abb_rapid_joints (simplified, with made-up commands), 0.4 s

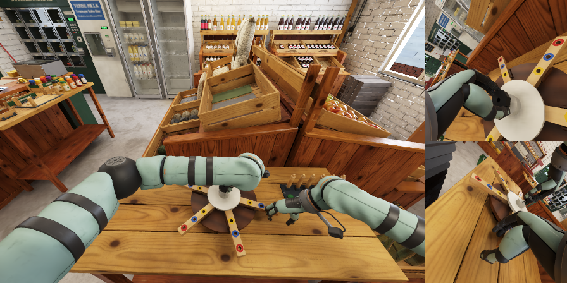R joints 27 68 -34 119 103 -66 -13, 389 -218 890, 0 0 -100, 31 95 0, 42, tips 13 12 105, 17 67 106, 4 67 105. L joints 84 16 -74 89 95 -135 164, 480 -38 948, -1 1 -100, -87 -50 0, 31, tips 12 -16 104, 17 -60 105, 3 -60 105. Torso joints 272. Base. Head 1 32. Camera 134 -1 1413, 79 1 -61, 1 -100 0
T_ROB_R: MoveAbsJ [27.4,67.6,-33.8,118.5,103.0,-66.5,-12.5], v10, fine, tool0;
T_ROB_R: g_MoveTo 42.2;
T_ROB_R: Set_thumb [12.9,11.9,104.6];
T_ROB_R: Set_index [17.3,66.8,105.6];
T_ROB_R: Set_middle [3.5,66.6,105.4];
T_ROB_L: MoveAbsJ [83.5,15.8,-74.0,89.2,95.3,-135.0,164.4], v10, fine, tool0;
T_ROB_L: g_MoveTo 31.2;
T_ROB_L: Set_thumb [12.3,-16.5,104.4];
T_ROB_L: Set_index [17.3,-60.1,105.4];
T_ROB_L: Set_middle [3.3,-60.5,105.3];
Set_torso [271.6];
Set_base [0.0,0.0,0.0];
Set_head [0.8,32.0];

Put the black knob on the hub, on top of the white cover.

T_ROB_R: g_MoveTo 42.5;
T_ROB_R: Set_thumb [13.1,12.0,104.6];
T_ROB_R: Set_index [17.2,66.9,105.6];
T_ROB_R: Set_middle [3.6,66.0,105.4];
T_ROB_L: MoveAbsJ [82.4,15.3,-74.4,88.6,93.5,-133.9,163.7], v30, fine, tool0;
T_ROB_L: g_MoveTo 16.7;
T_ROB_L: Set_thumb [14.7,-40.8,97.4];
T_ROB_L: Set_index [16.9,-44.9,101.3];
T_ROB_L: Set_middle [3.6,-50.8,102.1];
Set_base [0.0,-0.1,0.0];
